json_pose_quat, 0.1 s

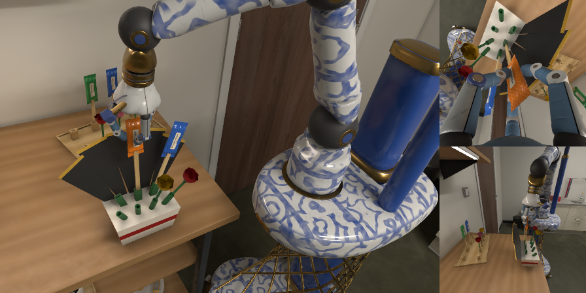R 476 -165 270, 3 -11 -99, 11 -99 11, 21, tips 0 -11 146, 19 11 146, -19 10 146. Base. Camera 663 442 762, -44 -65 -62, -87 47 12
{"arm": {"position": [0.476, -0.165, 0.270], "rotation": [0.055, 0.997, 0.054, 0.010], "gripper": 0.021, "thumb": [0.000, -0.011, 0.146], "index": [0.019, 0.011, 0.146], "middle": [-0.019, 0.010, 0.146]}, "base": [0.000, 0.000, 0.000]}

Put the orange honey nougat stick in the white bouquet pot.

{"arm": {"position": [0.476, -0.164, 0.255], "gripper": 0.006, "thumb": [0.000, -0.003, 0.142], "index": [0.010, 0.006, 0.142], "middle": [-0.009, 0.005, 0.141]}}
